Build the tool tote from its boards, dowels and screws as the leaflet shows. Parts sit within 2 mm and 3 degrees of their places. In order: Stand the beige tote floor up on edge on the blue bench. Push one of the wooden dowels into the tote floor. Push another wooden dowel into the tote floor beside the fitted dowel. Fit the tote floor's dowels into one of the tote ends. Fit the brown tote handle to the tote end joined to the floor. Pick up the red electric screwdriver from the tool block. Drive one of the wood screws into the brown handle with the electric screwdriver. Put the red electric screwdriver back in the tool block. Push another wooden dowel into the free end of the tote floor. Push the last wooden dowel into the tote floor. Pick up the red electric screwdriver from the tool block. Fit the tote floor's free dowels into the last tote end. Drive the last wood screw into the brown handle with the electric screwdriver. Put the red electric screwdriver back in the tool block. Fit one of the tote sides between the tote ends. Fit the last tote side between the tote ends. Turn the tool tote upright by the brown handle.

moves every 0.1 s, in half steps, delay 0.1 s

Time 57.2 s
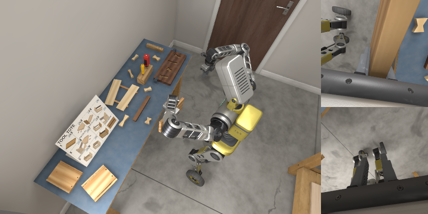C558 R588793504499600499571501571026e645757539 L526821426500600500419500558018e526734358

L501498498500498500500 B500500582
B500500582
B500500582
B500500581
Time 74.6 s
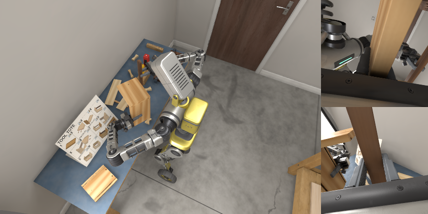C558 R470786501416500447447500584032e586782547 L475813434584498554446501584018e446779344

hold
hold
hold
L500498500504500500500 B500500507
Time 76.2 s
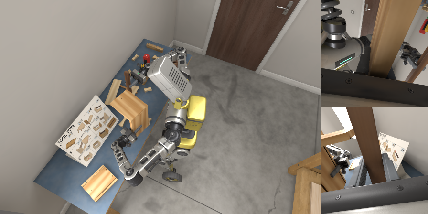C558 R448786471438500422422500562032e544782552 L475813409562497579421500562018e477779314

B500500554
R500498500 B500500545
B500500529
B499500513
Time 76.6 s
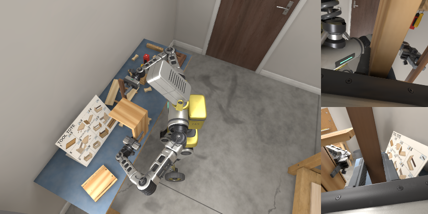C558 R443786456449500414414500551032e526782550 L478813399550497586414500550018e493779306

R500500504 B498500512
R503500503 B496500525
R501500498 B493500543
B491500556
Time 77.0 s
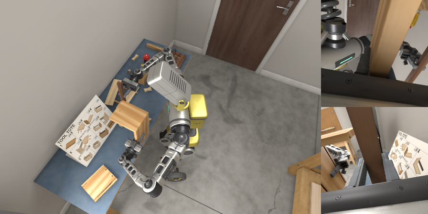C558 R442786448456500410410500544032e518782548 L481813394544497590410500544018e503779302

B490499564
B490499566
B490499563
R501498498 B491500556
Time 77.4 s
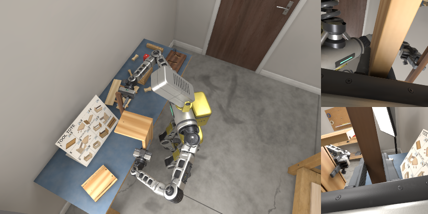C558 R443786427474500403403500526032e498783540 L492813382525497597403500525018e532779296

B493500544
R501500503 B496500528
B498500512
B498500510
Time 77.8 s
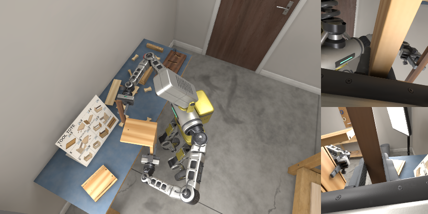C558 R446786417483500401401500517032e489782535 L499813376516497599401500516018e547779295

L499498502 B497500522
L500498500502500501500 B494500540
L501498498 B491500554
R503498499 B490499562
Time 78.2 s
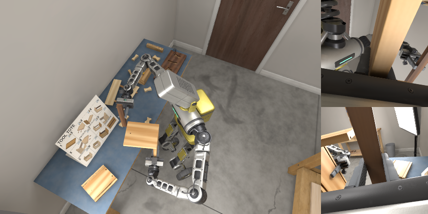C558 R449786406494500400400500506032e480782528 L506813371505497600400501505018e563779295

R503498499 L504496500 B489499566
B490499564
B491500558
B493500547
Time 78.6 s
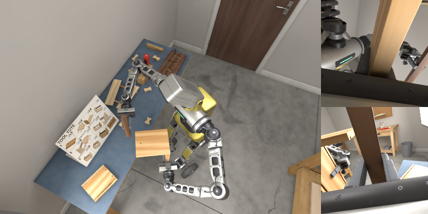C558 R459786387514500401401500486032e465783513 L522813365485497599401500485018e592779301

L497498501 B495500533
B497500516
R497500503 B498500509
B497500518
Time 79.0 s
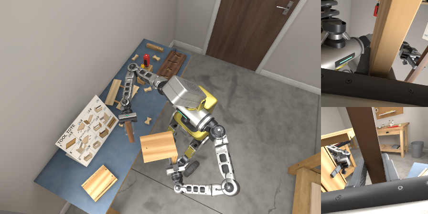C558 R462786382520500402402500480032e460782507 L527813363479497598402501479018e601779304

B495499535
B492499550
R503498499 B490500560
B489500566
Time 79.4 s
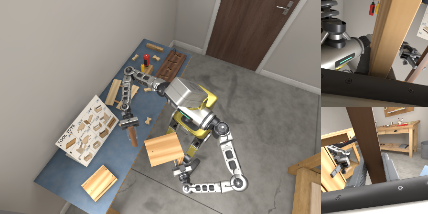C558 R472786370534500406406500466032e452782494 L538813361465497594406501465018e620779313

B490499566
B491499561
B492500551
B494500537
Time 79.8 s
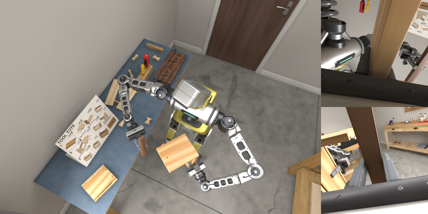C558 R487786357551500414414500449032e445783475 L554813360448497586414500448018e643779329

B496500521
B497500508
R497500503 B491500505
B480500511
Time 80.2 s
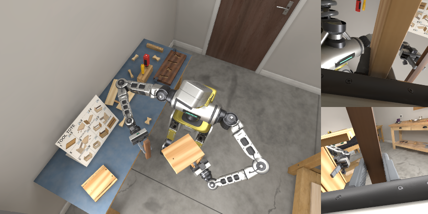C558 R491786355555500416416501445032e444782472 L558813362445497583417501445018e649779334

B468499519
B458499525
R502498501 B449499530
B443498534
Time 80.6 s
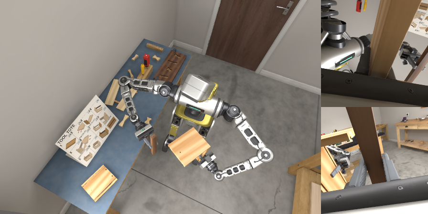C558 R505786366561500420420500439032e449782479 L571813377439497579421501439018e663779356

B439498537
B436498539
B435498539
B437497538
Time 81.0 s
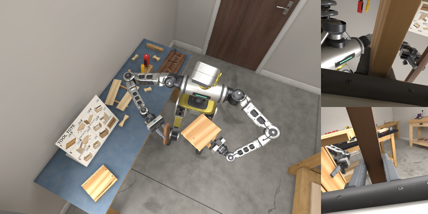C558 R525786385569500428428500431032e456783490 L589813404430497571429500430018e683779394

R499500502 B441498536
B446498533
B453499528
B462499523
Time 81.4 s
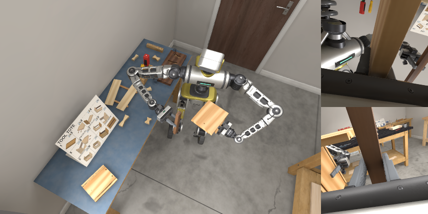C558 R540786403576500435435500424032e461782500 L602813428423497564436500423018e696779428

B473499517
B484500510
hold
L499498497
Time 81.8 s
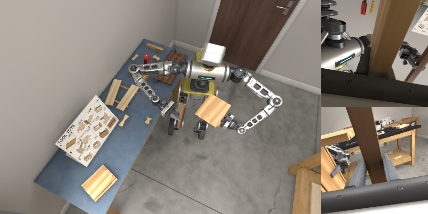C558 R544786410579500438438500421032e462782504 L606813437421497561439500421018e700779439

hold
hold
hold
hold
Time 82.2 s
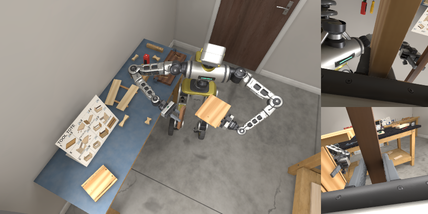C558 R544786409579500438438500421032e462782504 L605813436421497561439500421018e700779439

hold
B500500499
B500500491
B500500477
R497500501 B500500462
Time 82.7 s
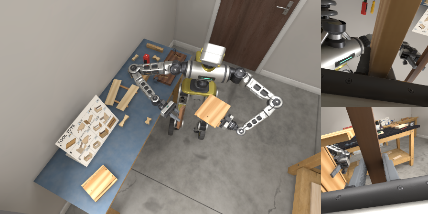C558 R541786411577500436436500423032e462782508 L603813436423497564436500423018e698779436

L497498501 B500500450
B500500440
R499498502 B500500433
B500500430
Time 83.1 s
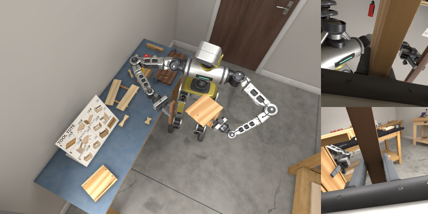C558 R526786420566500425425500434032e463782524 L592813435433497575425501433018e688779423

L499496502 B500500430
B500500433
B500500440
B500500450
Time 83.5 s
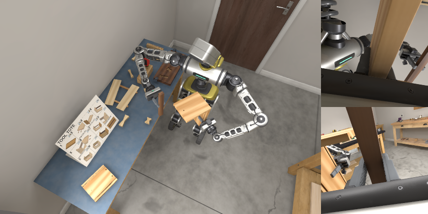C558 R507786437547500412412500453032e471782557 L574813437453497588412501453018e662779402

B500500462
B500500476
R503500499 L503498499 B500500489
R503500497 B500500491
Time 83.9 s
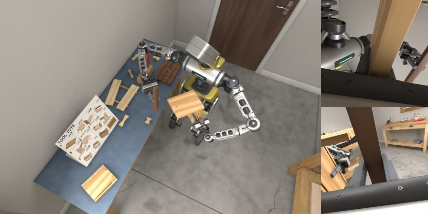C558 R502786445539500408408500461032e475782567 L569813439460497592408501460018e653779396

B500500481
R497500501 B500500465
R497500503 B500500451
R498498504 B500500441
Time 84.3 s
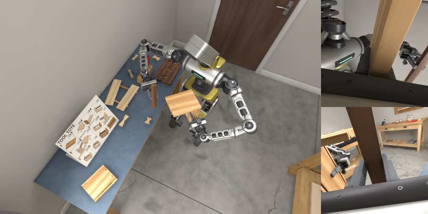C558 R496786454530500405405500470032e481782578 L562813442469497595405501469018e642779391

L499498502 B500500434
B500500429
B500500428
B500500431
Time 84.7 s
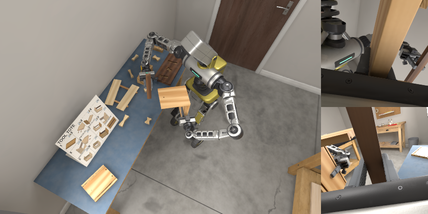C558 R486786476509500400400500491032e498782600 L548813450490497599401501490018e615779383

B500500437
L500496500 B500500446
B500500458
R501500498 B500500471
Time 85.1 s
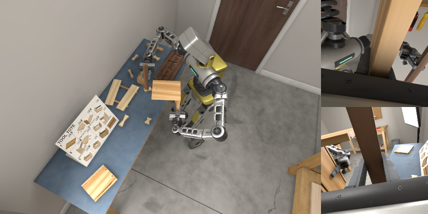C558 R482786494492500400400500508032e515782615 L539813458507497600400501507018e594779381

L503498499 B500500485
B500500492
R501498498 B500500485
B500500471
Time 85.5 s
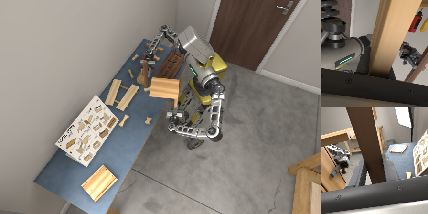C558 R482786499488500401401500512032e520782618 L537813460511497599401500511018e588779381

B500500456
R501500503 B500500444
R501500503 B500500436
L499498502 B500500431
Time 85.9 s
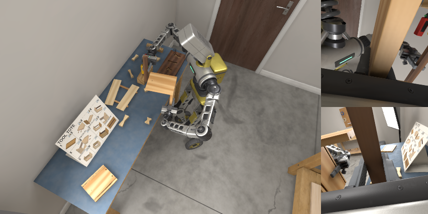C558 R481786517472500404404500528032e538782628 L529813470527497596404501527018e567779383

B500500430
B500500432
B500500437
B500500445
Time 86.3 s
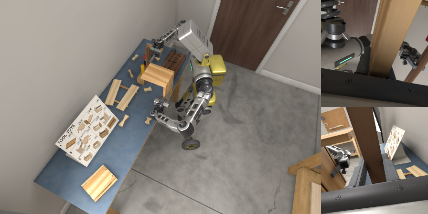C558 R485786540453500412412500547032e564782637 L522813484547497588412501547018e541779391

B500500457
L501496498 B500500470
B500500485
R499498497
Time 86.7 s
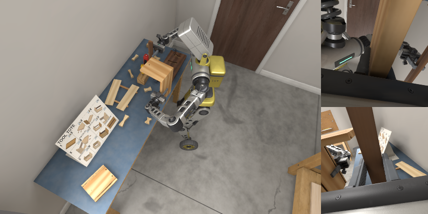C558 R489786550444500417417500556032e577782639 L520813491555497583417501555018e530779397

L501498498
hold
hold
R502506496
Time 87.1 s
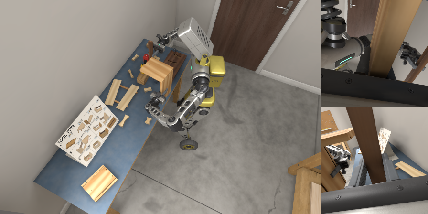C558 R489786550444500417417500556032e577782639 L520813491555497584416500555018e531779397

R504542480
R509580465500498500500
R510598457
R510600457
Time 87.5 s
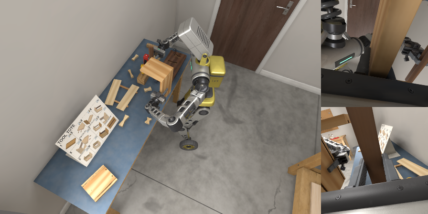C558 R490801543445500416416500555032e575794636 L520813491555497584416501555018e530779397

R510598457503498499500
R511596459
R508582471500498500500
R505564485
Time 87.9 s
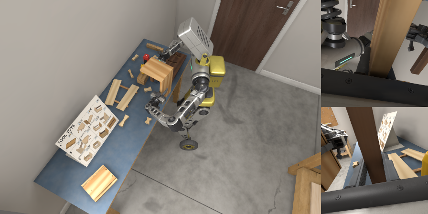C558 R492821535446500416416500554032e575810629 L520813491555497584416501555018e530779397

R502536496
hold
hold
hold
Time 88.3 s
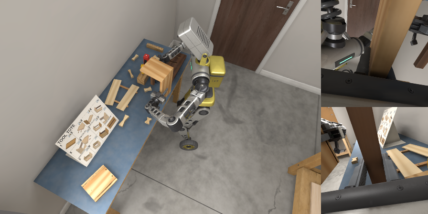C558 R492826534446501416416500554032e576813627 L520813491555497584416500555018e530779397

hold
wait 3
R501510498
R501522498502500501500
R503526499
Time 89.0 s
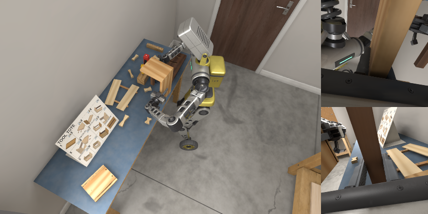C558 R492828534446501416416500554032e576814626 L520813491555497584416501555018e530779397

R502522501501502498500
R500518500
R500512500500500500524
R500506500
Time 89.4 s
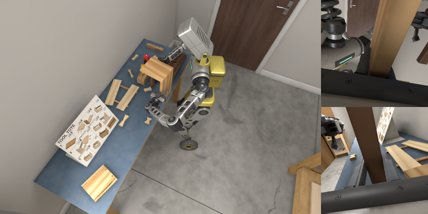C558 R492832534446501416416500554049e577816625 L520813491555497584416501555018e530779397

hold
hold
hold
hold
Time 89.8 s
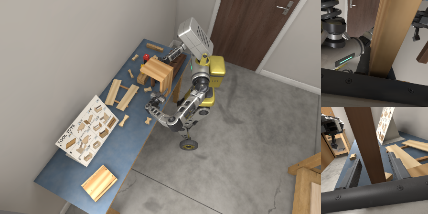C558 R492833534446501416416500554056e577817625 L520813491555497584416501555018e530779397

hold
hold
hold
hold
hold
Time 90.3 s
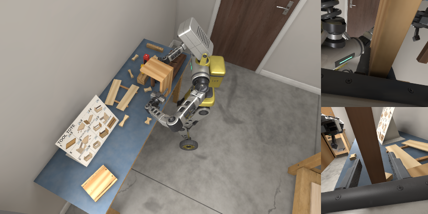C558 R492833534446501416416500554056e577817625 L520813491555497584416501555018e530779397

hold
hold
hold
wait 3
R515500522 L508514532
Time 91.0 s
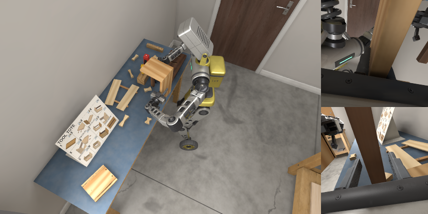C558 R492833534446501416416500554056e577817625 L520813491555497584416501555018e530779397

R530500546e538472523 L515532566
R535500555 L520538579500500500500
R534498552 L517538575
R535498550 L515538570501498498500
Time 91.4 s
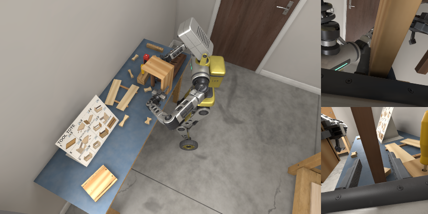C558 R497833542446502416416500554056e583812629 L523819502555497583417501555018e525784403

R535498550 L514538563
R532498551 L509540539
R530498546 L504538517
R518500528 L500522504
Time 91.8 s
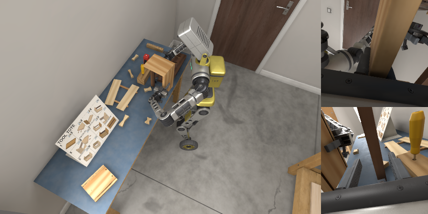C558 R505832555446502416416500554056e594801633 L526829515554497584416502555018e519793413

R507500510
hold
hold
hold
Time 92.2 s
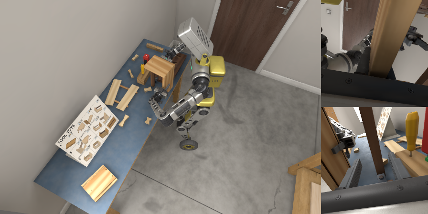C558 R507832557446501416416500554056e595800634 L526831516554497584416502554018e519794413

hold
L500498500
R500502500 L498498499
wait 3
L503506499
L503514499502502501500
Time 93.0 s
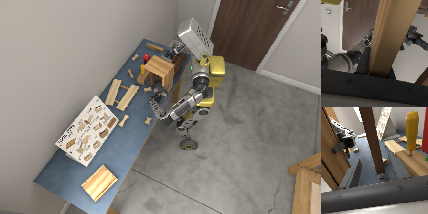C558 R507832557446501416416500554056e595800634 L526831516554497584416502554018e519794413

L503518499
L503516499
L504508500504500500500
L503502499
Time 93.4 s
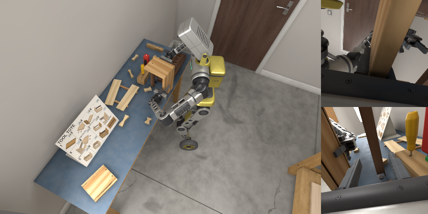C558 R507832557446501416416500554056e595800634 L526835515555497583417502555018e519797415

L500498500502500501500
hold
hold
hold
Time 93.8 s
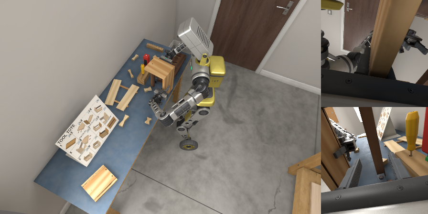C558 R507833557446501416416500554056e595800634 L526835515555496583417502555018e519797415

hold
hold
L497498501
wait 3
L503496499
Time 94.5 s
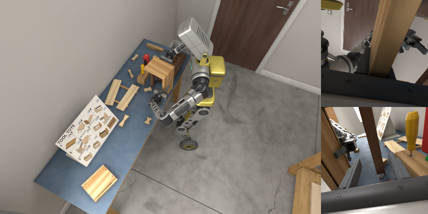C558 R507832557446501416416500554056e595800634 L526836515555496583417502555018e519797415

hold
L501498498
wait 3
L502500501
hold
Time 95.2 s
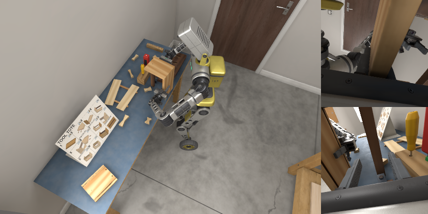C558 R507833557446501416416500554056e595800634 L526836515555496583417502555018e519797415

L500502500
L500504500
L502504501
L500504500
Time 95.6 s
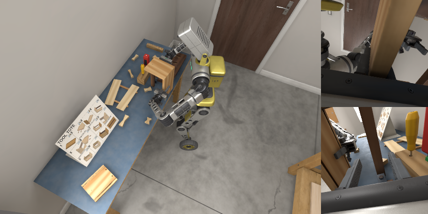C558 R507832557446501416416500554056e595800634 L526836515555496583417501555018e519797415

hold
hold
R488482536510482511504 L501504498498500499524
R477462573518462523508 L498504495
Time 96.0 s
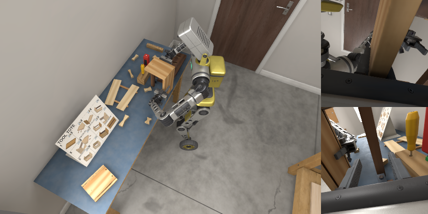C558 R506831560450502413413495550060e592798635 L526837515555496583417501555026e519797415

R471456590522454525500 L483504475e501490494
R474458589524454524503 L468502453e504486486
R474458580525456522500 L463502445e505484485
R471460570526460516503 L463502445e506488485
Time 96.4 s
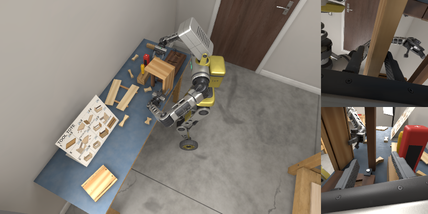C558 R500821579481512403405472515067e580795636 L521838507555496583417501555042e520795412

R469462556527468508500 L463502445
R466462538528474501500 L466502448
R463462519531480494500 L479500469
R461464505537486486500 L493500490
